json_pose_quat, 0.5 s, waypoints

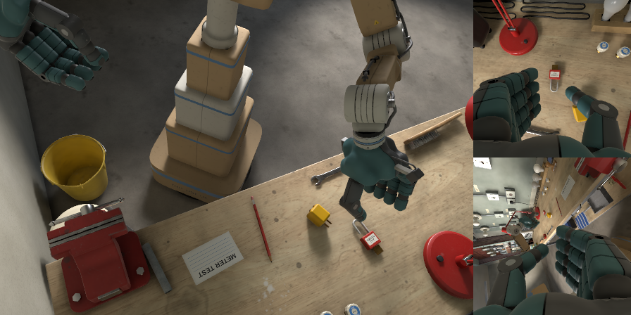R 542 -88 1213, 0 87 -49, 0 -49 -87, 14, tips 0 -21 180, 43 19 184, 14 19 184, -14 19 184, -43 19 184. L 496 569 1030, 22 49 -84, 82 -56 -11, 54, tips 0 42 181, 43 -38 184, 14 -38 184, -14 -38 184, -43 -38 184. Camera 916 290 1707, -51 -7 -86, -34 93 13
{"right": {"position": [0.542, -0.088, 1.213], "rotation": [0.504, -0.864, -0.001, 0.002], "gripper": 0.014, "thumb": [0.000, -0.021, 0.180], "index": [0.043, 0.019, 0.184], "middle": [0.014, 0.019, 0.184], "ring": [-0.014, 0.019, 0.184], "little": [-0.043, 0.019, 0.184]}, "left": {"position": [0.496, 0.569, 1.030], "rotation": [0.176, -0.855, -0.437, -0.219], "gripper": 0.054, "thumb": [0.000, 0.042, 0.181], "index": [0.043, -0.038, 0.184], "middle": [0.014, -0.038, 0.184], "ring": [-0.014, -0.038, 0.184], "little": [-0.043, -0.038, 0.184]}}

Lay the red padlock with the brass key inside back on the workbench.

{"done": true}
